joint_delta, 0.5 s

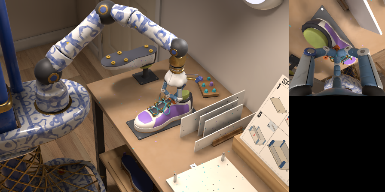R joints -7 48 -63 84 44 75 98, 510 -259 127, 0 0 -100, -92 -39 0, 1, tips 0 -10 132, 8 5 132, -4 3 133. Torso joints 467. Base. Camera -218 -1453 1313, 34 69 -65, 90 -43 2

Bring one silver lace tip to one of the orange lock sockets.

R499500500501500499500518t500492501i507503501m489505500 B500500500
